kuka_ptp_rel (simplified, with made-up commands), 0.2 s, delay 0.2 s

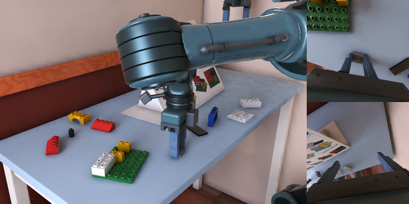R joints 100 38 -82 76 -85 105 -141, 539 -238 246, -1 1 -100, 0 -100 -1, 110. L joints 95 81 -120 135 71 -71 80, 287 308 14, 1 0 -100, 40 -92 0, 31. Torso joints 293. Base. Camera -191 785 414, 71 -59 -37, -64 -77 0

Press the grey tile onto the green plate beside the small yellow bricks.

L: PTP_REL {A1 1.14, A2 1.35, A3 1.12, A4 0.03, A5 1.78, A6 -1.49, A7 -1.33}
L: GRIP(0.0)
